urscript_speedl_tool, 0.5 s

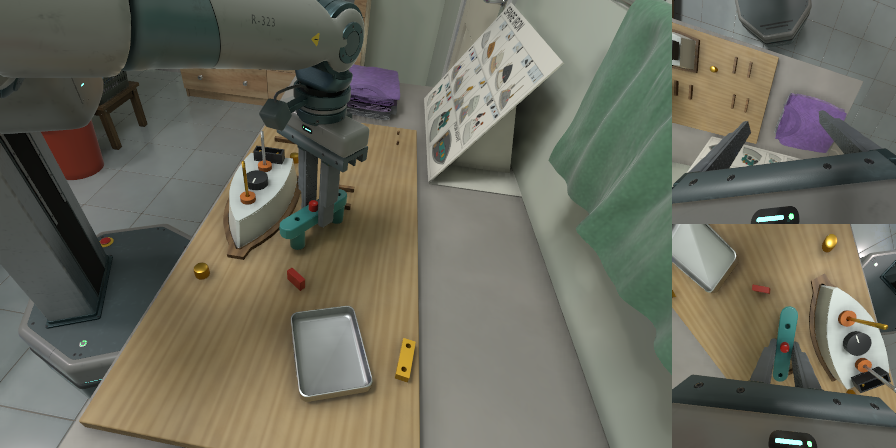R -5 381 437, 0 100 0, -72 0 70, 27. L 17 185 908, 0 100 0, -28 0 96, 128. Base. Camera 448, 4 68 73, 100 -6 0

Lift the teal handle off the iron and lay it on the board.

speedl(in_tool([0.000, -0.001, 0.002, 0.00, 0.00, 0.00]), a=5) # right
rq_move(163) # right
speedl(in_tool([0.000, 0.000, 0.000, 0.00, 0.00, 0.00]), a=5) # left
rq_move(0) # left
set_base([0.000, 0.000, 0.000])
